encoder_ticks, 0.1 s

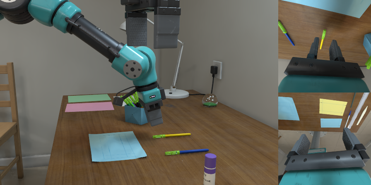R joints -5 28 91 -22 64 15, 637 -313 316, 0 0 -100, 0 -100 0, 94. L joints -18 70 63 -30 43 25, 818 -5 63, 23 -6 -97, 23 97 0, 32. Camera 407 -750 327, 42 88 -21, 90 -43 0
1993,2372,3088,1793,2773,2224,94,1838,2849,2767,1705,2532,2330,32

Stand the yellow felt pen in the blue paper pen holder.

1993,2372,3087,1793,2774,2224,94,1840,2862,2757,1697,2520,2331,32
